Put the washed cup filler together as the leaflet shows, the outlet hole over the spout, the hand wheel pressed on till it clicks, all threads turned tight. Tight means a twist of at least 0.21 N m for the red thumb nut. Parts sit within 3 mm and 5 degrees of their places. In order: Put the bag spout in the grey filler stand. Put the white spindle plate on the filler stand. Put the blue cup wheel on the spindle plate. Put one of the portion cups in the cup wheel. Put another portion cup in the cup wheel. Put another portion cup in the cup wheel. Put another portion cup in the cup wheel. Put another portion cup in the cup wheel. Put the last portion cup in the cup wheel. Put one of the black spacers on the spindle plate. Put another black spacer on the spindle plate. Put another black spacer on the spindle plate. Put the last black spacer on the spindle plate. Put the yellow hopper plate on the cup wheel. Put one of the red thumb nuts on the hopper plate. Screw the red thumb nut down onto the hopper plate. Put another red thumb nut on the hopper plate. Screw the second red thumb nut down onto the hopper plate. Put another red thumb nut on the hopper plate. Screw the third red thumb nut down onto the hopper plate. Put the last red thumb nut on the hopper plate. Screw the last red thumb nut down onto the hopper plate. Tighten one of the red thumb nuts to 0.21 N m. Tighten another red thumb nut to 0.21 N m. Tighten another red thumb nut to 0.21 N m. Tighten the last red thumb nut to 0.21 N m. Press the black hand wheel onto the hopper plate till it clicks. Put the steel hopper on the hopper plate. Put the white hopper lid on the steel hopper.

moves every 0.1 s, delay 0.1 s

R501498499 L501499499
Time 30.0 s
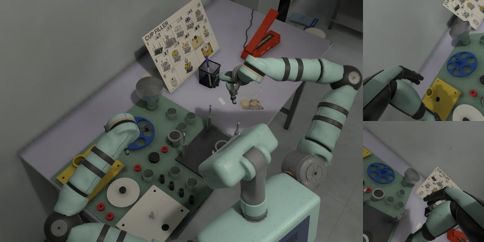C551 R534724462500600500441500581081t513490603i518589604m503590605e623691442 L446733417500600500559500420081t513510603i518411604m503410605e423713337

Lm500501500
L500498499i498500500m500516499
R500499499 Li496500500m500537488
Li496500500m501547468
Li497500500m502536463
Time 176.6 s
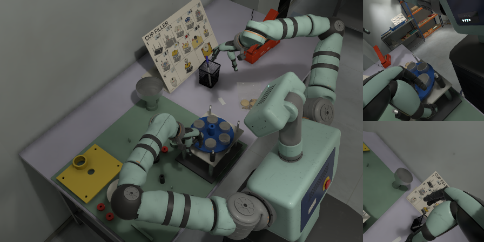C551 R537725500500600499422500563081t513490603i518589604m503590605e628691504 L506760427518596481431498428020t512484605i513438605m506464562e463708352

L459525493501487501500
L462528493501487501500e499511485
L466531494501487500500
L469535495501487500500
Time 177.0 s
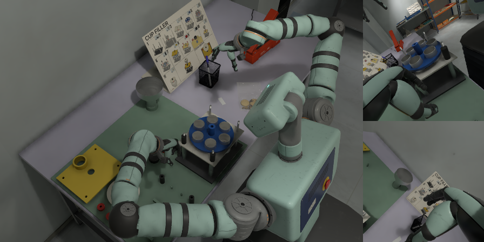C551 R537724500500600499422500563081t513490603i518589604m503590605e628691503 L488772425521597485446499416020t512484605i513438605m506464562e462714342

L474536495500489501500
L480534496500492501500
L488527498
L495519499501498500500
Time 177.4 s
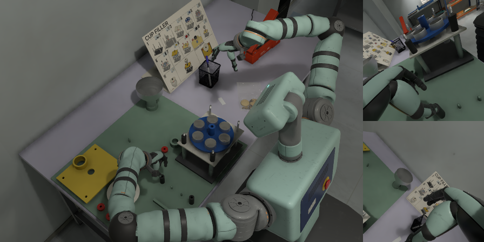C551 R537725500500600499422500563081t513490603i518589604m503590605e628691503 L478788423524596489459499409020t512484605i513438605m506464562e461722339

L499511499
L501504499500500501500
hold
hold
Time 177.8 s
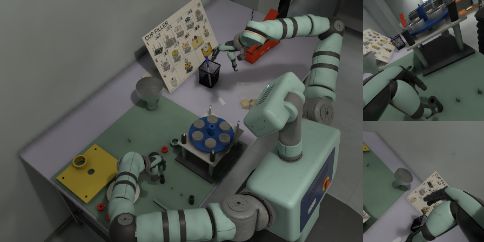C551 R537724500500600499422500563081t513490603i518589604m503590605e628691503 L477793423524597489460500408020t512484605i513438605m506464562e461725339

L501502500
L501507500501500500500
L501509500
L500509499
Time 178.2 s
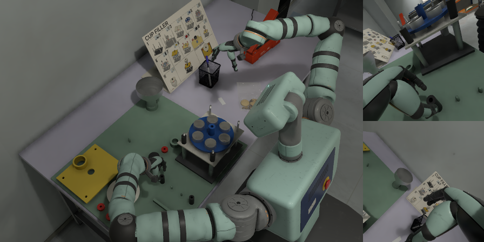C551 R537725500500600499422500563081t513490603i518589604m503590605e628691503 L477795423524597490460500408020t512484605i513438605m506464562e461726339

L501509499
L501508500e499503505
L501507500
L501505499
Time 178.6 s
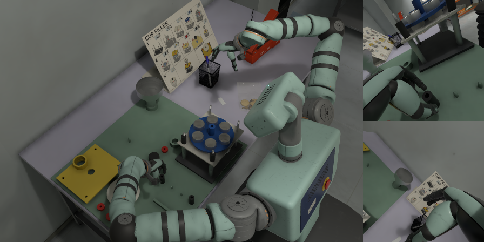C551 R537725500500600499422500563081t513490603i518589604m503590605e628691503 L477799423524597490460500408020t512484605i513438605m506464562e460728340

L501502499
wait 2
Lt500496500i500502500
Lt500494500i500504500
Li500504500
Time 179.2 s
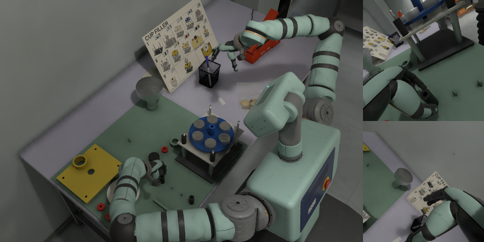C551 R537724500500600499422500563081t513490603i518589604m503590605e628691503 L477801423524597490460500408020t513483605i513438605m506464562e460729341

Lt500495500i500504500
Lt500495500i500504500
Li500504500
Lt500496500i500504500
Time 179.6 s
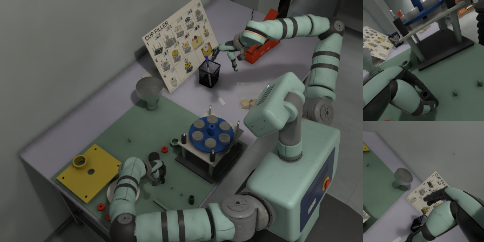C551 R537724500500600499422500563081t513490603i518589604m503590605e628691503 L477801423524597490460500408011t513476605i513443605m506464562e460729341

Lt500495500i500504500
Lt500499500i500501500
Lt500495499i500504499
Lt501491497i501508497m500500498
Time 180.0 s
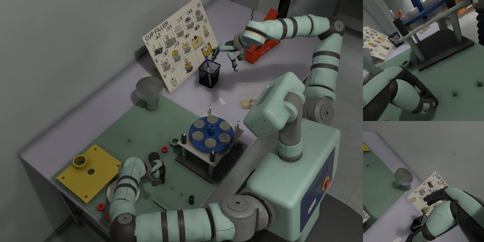C551 R537724500500600499422500563081t513490603i518589604m503590605e628691503 L477801423524597490460500408007t513474605i513445606m506464562e460729341

Li501509497m500500497
Lt501489496i502510497
L501493499t501490497m500500497
L501486499m500500497
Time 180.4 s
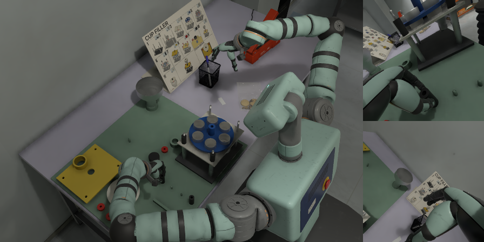C551 R537725500500600499422500563081t513490603i518589604m503590605e628691503 L477801423524597490460500408005t513473604i513446605m506464559e460729341

L501475500
L502466501m500500497
L506458502
L512453505e503476501
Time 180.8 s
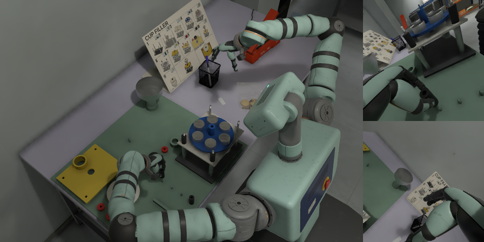C551 R537724500500600499422500563081t513490603i518589604m503590605e628691503 L477789424523597490460500408005t513473604i514446605m506464556e461724339

L518453509m500499498
L525457513
L531462516
L535467518
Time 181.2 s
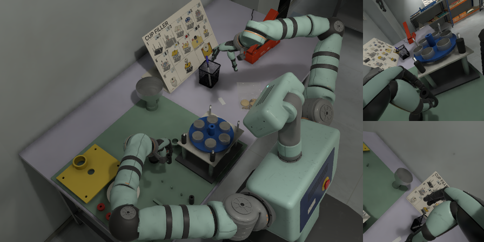C551 R537724500500600499422500563081t513490603i518589604m503590605e628691504 L486770428523597490460500408006t513473604i514446605m506463554e462714340

L538471519
L540475520e505479527
L542478522e506480531
L543481522e507483532
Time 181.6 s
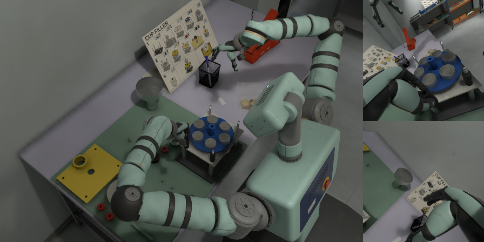C551 R537724500500600499422500563081t513490603i518589604m503590605e628691504 L503758437523597490460500408006t513473604i514446605m506463553e464705349

L543485522e510483535
L543487522
L544489522
L545492523
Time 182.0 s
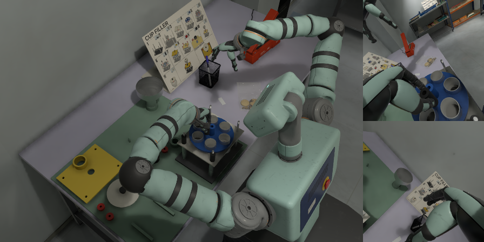C551 R537725500500600499422500563081t513490603i518589604m503590605e628691503 L522752447523597489460499408006t513473604i514446605m506463553e469697364

L545494523
L544497523e525486538
L541501521
L536505518
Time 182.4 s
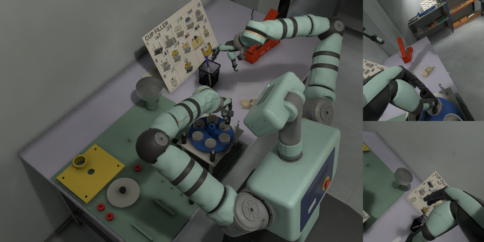C551 R538725500500600499422500563081t513490603i518589604m503590605e628691504 L542751458523597489460499409006t513473604i514446605m506463553e479690381

L525508512
L514509507
L506505502
L501501499
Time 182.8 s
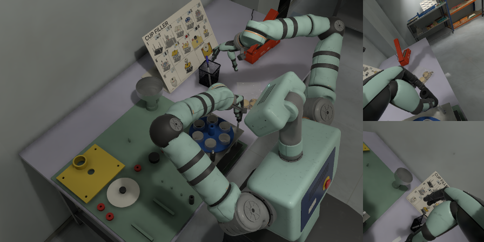C551 R538725500500600499422500563081t513490603i518589604m503590605e628691503 L551755463523597489460500408006t513473604i514446605m506463553e487688392

hold
hold
hold
hold
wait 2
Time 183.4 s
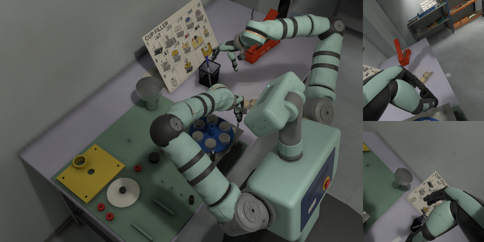C551 R538725500500600499422500563081t513490603i518589604m503590605e628691503 L551755463523597490460500408006t513473604i514446605m506463553e488688392

hold
L500499497
L500500497
L500501497
L500503498
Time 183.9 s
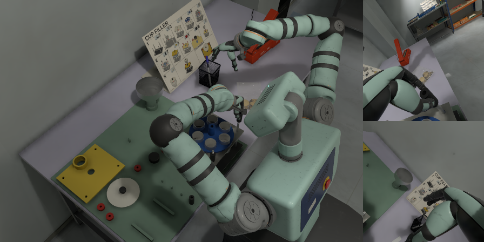C551 R538725500500600499422500563081t513490603i518589604m503590605e628691503 L551755462523597490460500408006t513473604i514446605m506463553e488688392

L500504498
L501504498
L500503499
L500503499
